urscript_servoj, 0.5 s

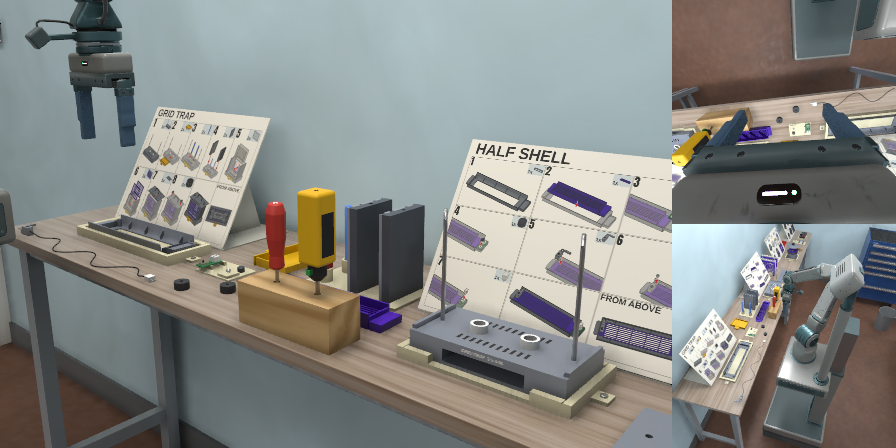R joints -53 -34 -91 127 -40 59 -15, 258 -298 296, 0 0 -100, 0 100 0, 110. Torso joints 590. Base. Camera -267 -1297 442, 69 67 -26, 70 -72 -1
servoj([-0.9179, -0.5892, -1.5962, 2.2249, -0.7067, 1.0273, -0.2670])
rq_move(0)
set_torso([0.590])
set_base([0.000, 0.000, 0.0000])

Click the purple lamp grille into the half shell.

servoj([-1.0575, -0.6627, -1.6809, 2.1448, -0.7753, 1.0638, -0.3694])
rq_move(70)
set_base([0.000, 0.000, -0.0009])
